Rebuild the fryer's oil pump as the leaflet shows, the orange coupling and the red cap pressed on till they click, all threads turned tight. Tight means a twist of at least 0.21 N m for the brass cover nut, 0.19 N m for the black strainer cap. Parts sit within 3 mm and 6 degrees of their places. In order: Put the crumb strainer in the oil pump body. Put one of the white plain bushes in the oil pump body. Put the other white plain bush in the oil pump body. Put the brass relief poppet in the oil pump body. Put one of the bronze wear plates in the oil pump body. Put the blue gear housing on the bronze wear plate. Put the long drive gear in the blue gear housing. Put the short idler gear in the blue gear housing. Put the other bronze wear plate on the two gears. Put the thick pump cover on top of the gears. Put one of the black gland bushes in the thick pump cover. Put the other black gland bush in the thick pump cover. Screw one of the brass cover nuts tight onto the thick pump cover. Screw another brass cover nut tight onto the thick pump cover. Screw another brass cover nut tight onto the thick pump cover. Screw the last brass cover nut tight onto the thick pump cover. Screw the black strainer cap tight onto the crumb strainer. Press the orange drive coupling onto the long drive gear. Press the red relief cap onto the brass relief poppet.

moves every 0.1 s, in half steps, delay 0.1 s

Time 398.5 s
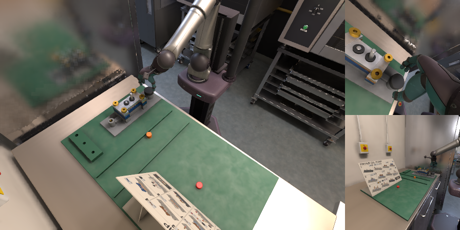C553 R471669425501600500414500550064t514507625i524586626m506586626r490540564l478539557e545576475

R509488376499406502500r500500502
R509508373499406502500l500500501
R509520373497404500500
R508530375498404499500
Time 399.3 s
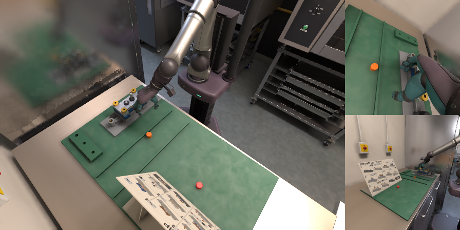C553 R475675385501600501414502449064t515507625i524586626m506586626r490540566l479540559e538577463

R504562400497414500500
R501560423494430501500
R499554446494448501500
R499538472496470499500
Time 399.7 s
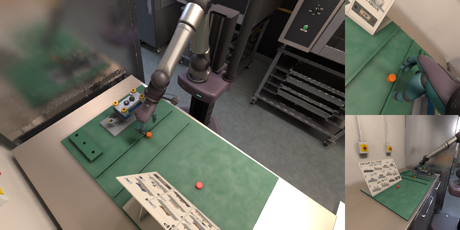C553 R475685370500600501443501418064t515507625i524586626m506586626r490540566l479539559e526580454

hold
hold
hold
hold
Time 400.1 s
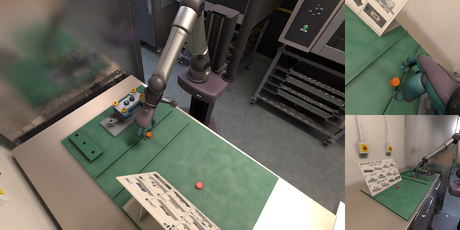C553 R475687368500600500448500415064t515507625i524586626m506586626r490540566l478539559e522581454

hold
hold
hold
R502500504
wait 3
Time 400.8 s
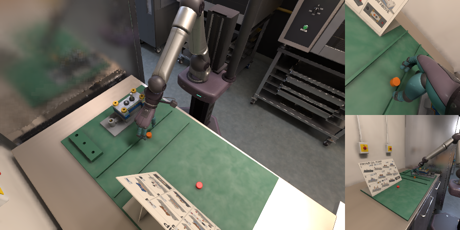C553 R476688369501600500448501415064t515507625i524586626m506586626r490540566l478539559e522581454

R500518503499498502500t500504500i500497500m500495500
R499536504
R499544504t500504500i500497500m500495500
R499538502t500504500i500496500m500494500
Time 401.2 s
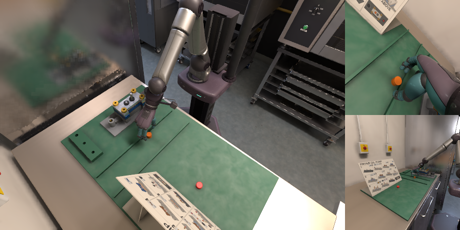C553 R475692369500600500449500414057t515511625i524584626m506582626r490540566l478539559e520582452

R500524503t500504500m500494500
Rt500504500i500496500m501494500
Rt500504500i500495500m501494500
Rt500504500i500494500m500494500
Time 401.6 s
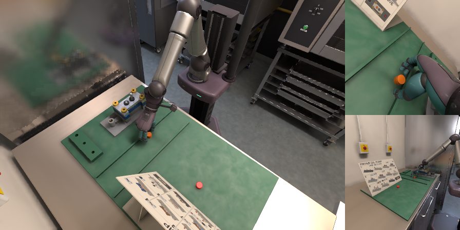C553 R475695369500600500449500414046t515515625i524579626m507574626r490540566l478539559e519583450

Rt500504500i500494500m500494500
Rt500504500i500493500m500494500
Rt500504500i500493500m500494500
Rt500505500i500493500m500493500
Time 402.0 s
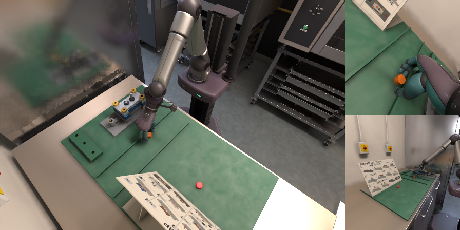C553 R475695369500600500449500414034t515520625i524570626m506567626r490540566l478539559e519583450

Rt500505500i500493500m500493500
Rt500505499i500493499m500493499
Rt500505500i500493499m500493499
Rt500501500i500493500m500498499
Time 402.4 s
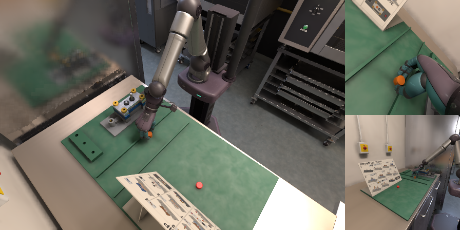C553 R475695369500600500449500414021t515524624i524562625m507560626r490540566l478539559e519583450

R500496503
Rt500504499i499500500m500497499
Rt501509499i499499499m500495499r500500499
R499496502t501512498i499498498m499494498r500500497l501500497
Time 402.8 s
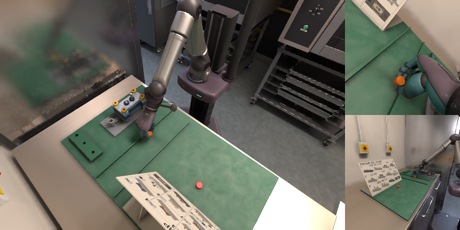C553 R475695369500600500449500414020t515524625i524560626m507559626r490540566l478539559e519583450

R500482503t500510498i499496498
R497466508r500500497
R489442524r500500497l501501497
R477422543t500510498
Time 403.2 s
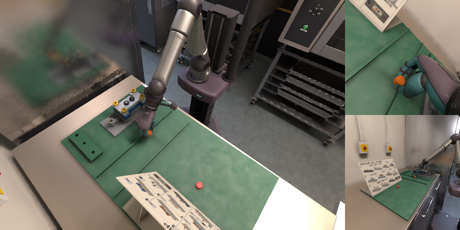C553 R475691370500600500449500414019t515525625i523560625m506558626r490540562l479539556e520581453

R465408566r500500497
R455402582r500500497l500500498
R450404595l500500498
R447406603t499511497i500495498m500494497r500501498
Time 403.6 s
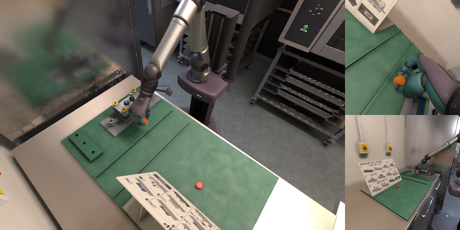C553 R468676382500600500448500414019t516525625i523560625m506558626r490540559l479540553e526578466

R443412607t499512497m500493497r500501498l500501499
R442418609i499495499
R442430609r499501499l500501499
R445444604r499501499l500501499
